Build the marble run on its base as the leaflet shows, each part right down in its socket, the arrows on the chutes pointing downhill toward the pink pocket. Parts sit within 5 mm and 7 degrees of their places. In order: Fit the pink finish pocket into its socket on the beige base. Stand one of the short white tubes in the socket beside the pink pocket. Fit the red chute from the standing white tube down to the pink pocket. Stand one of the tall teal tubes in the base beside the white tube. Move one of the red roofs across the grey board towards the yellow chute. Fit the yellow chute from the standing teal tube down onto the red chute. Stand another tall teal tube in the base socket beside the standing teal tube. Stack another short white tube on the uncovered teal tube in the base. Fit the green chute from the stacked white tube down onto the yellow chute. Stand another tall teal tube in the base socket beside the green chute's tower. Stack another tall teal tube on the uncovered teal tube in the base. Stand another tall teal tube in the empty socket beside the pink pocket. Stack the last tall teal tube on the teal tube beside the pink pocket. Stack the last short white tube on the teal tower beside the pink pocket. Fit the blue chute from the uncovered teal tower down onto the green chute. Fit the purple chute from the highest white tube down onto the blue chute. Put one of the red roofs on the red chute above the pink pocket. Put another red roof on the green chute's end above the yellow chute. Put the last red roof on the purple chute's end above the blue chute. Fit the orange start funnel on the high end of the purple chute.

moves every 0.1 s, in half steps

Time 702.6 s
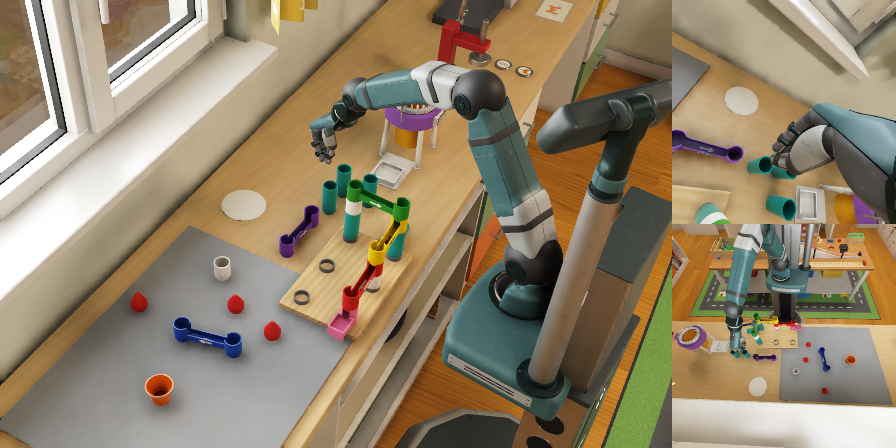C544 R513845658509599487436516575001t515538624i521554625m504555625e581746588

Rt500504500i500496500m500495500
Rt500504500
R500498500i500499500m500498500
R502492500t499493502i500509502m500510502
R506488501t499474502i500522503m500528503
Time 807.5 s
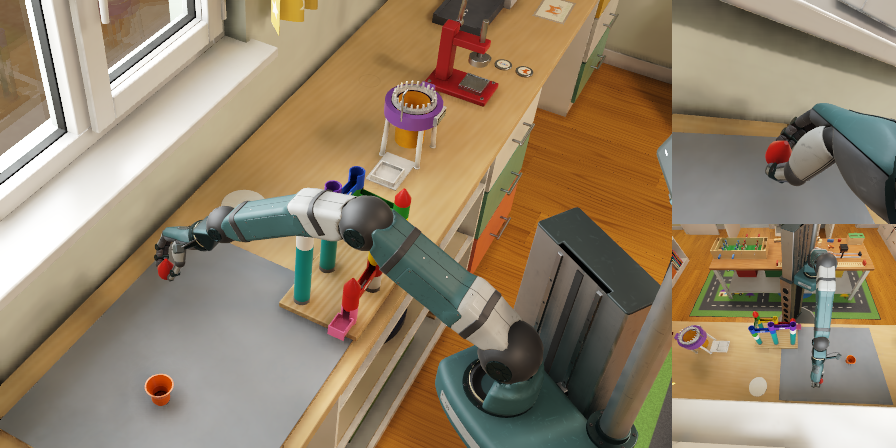C544 R429863583468592479446500584031t515522624i521568625m504568625e531774532

R582432525498510498500
R584432528498512498500
R584434530498512500500
R584436530500512500500
R586438530500512498500
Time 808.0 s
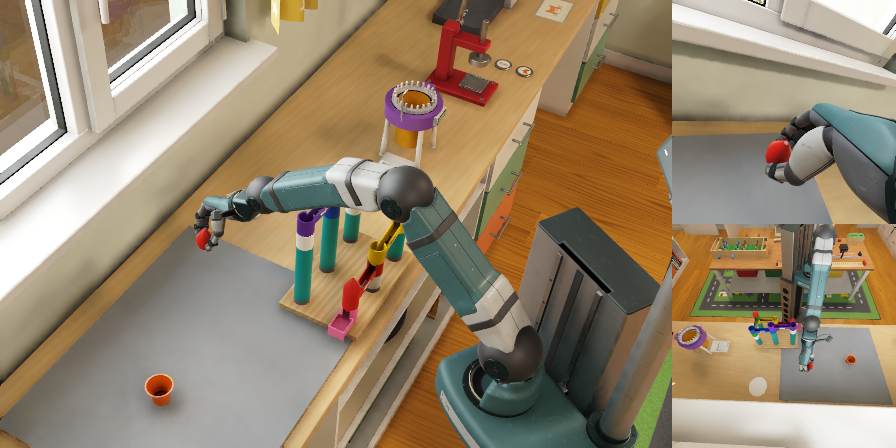C544 R451846590465592482456500590031t515522624i521568625m504568625e547755530

R588438530498514498500
R588440530498514498500
R590442530498514500500
R590444530498516500500
R593446533498516500500
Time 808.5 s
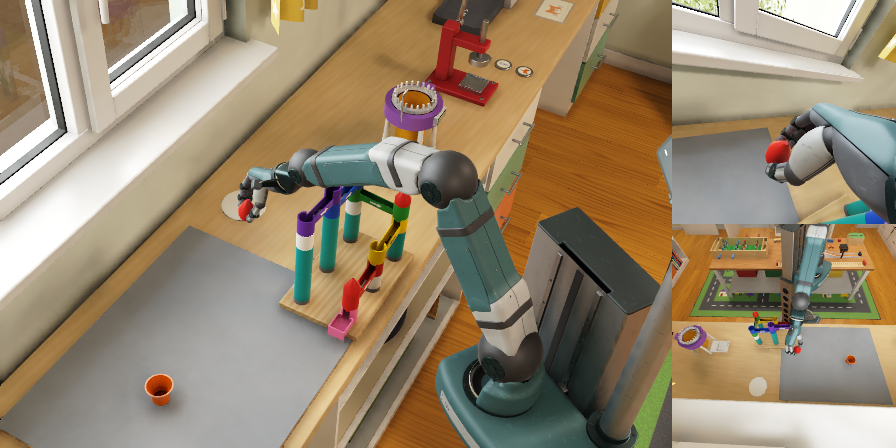C544 R471832597463592486466501594031t515522624i521568625m504568625e563742525

R593450533498516498500
R595452533498518500500
R597456533500518500500
R599460533500518500500
R597466533498518498500
